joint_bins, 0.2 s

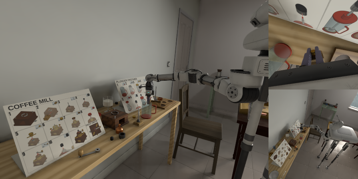R joints 56 95 -104 57 -77 80 -13, 827 -315 71, 1 1 -100, 22 -98 -1, 14. Torso joints 642. Base. Camera 446 849 490, 40 -88 -24, -91 -42 3

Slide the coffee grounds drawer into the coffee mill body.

131 136 133 142 130 133 109 0 128 128 128 128
